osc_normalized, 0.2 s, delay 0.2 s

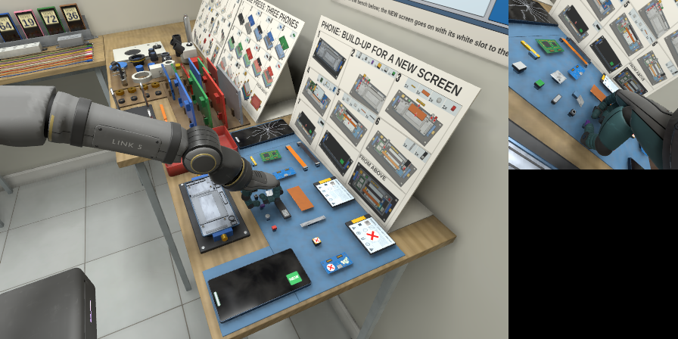R 535 190 13, 0 -1 -100, 99 -10 0, 4, tips 15 27 91, 15 52 92, 5 36 62. Base. Camera 366 -216 508, 26 70 -66, 92 -39 -5

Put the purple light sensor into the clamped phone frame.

[0.000, 0.000, 0.000, 0.000, 0.000, 0.000, 0.89, 0.000, 0.000, 0.000, 0.000, 0.000, 0.000, 0.000, 0.000, 0.000, 0.000, 0.000, 0.000]
